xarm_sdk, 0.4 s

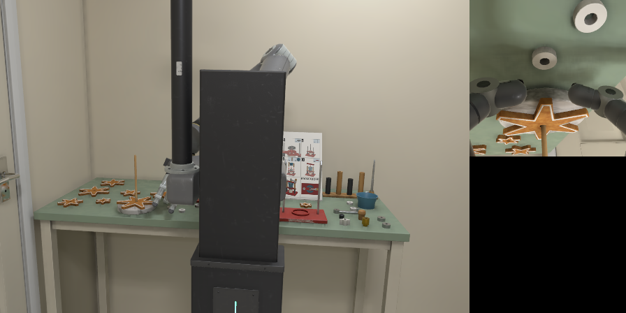R 365 322 32, -15 38 -91, -98 -17 9, 38, tips 0 -32 158, 30 116 164, 0 30 160, -30 116 164. Base. Camera -1032 -82 491, 98 10 -19, 11 -99 2
arm.set_servo_cartesian([364.9, 321.7, 32.2, 174.3, 23.4, -82.4])
arm.set_gripper_position(215)
arm.move_thumb(0.0, -32.0, 158.2)
arm.move_index(30.3, 116.5, 163.8)
arm.move_middle(0.0, 29.7, 160.3)
arm.move_ring(-30.3, 115.9, 164.0)
base.move(0.0, 0.0, 0.0)

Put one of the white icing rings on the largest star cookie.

arm.set_servo_cartesian([367.8, 310.4, 20.8, 174.4, 24.0, -82.0])
arm.set_gripper_position(220)
arm.move_thumb(0.0, -32.3, 157.7)
arm.move_index(30.3, 124.2, 156.8)
arm.move_middle(0.0, 30.4, 160.1)
arm.move_ring(-30.3, 124.0, 157.0)
